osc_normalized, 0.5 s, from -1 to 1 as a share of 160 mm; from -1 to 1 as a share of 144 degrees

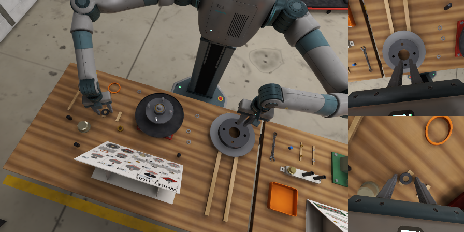R 589 -498 22, 0 0 -100, -51 86 0, 57. L 504 198 203, 0 0 -100, 0 -100 0, 20. Base. Camera 932 -59 1044, -39 -6 -92, -29 95 6

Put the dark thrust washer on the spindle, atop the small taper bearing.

[0.000, -0.005, -0.003, -0.001, 0.001, 0.000, 0.97, 0.000, 0.000, 0.000, 0.000, 0.000, 0.000, 0.69, 0.000, 0.000, 0.000]
